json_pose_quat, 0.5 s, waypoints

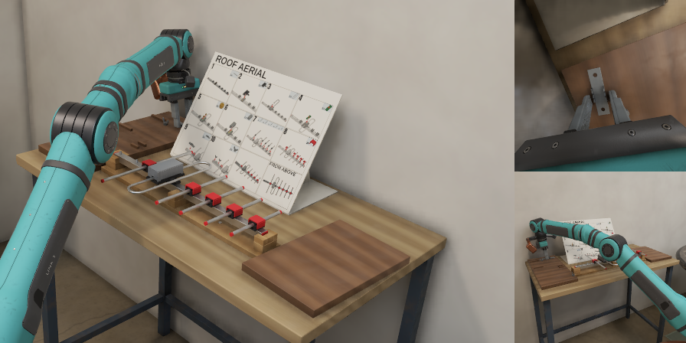R 497 904 33, 11 -10 -99, -86 -51 -5, 32. Camera 337 -895 731, 19 89 -42, 98 -18 8
{"arm": {"position": [0.497, 0.904, 0.033], "rotation": [0.017, 0.866, -0.495, 0.076], "gripper": 0.032}}

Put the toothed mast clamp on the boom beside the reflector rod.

{"arm": {"position": [0.496, 0.904, 0.040], "gripper": 0.010}}
